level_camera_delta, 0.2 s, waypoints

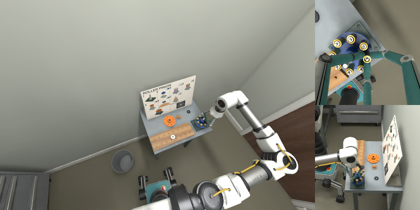R 379 846 357, 0 100 0, 68 0 -73, 12, tips 0 -13 200, 11 5 199, -11 6 199. Base. Camera 1724, 0 86 52, 100 1 0

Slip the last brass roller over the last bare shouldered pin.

R500500500500500500488t500509497i492493496m509493496
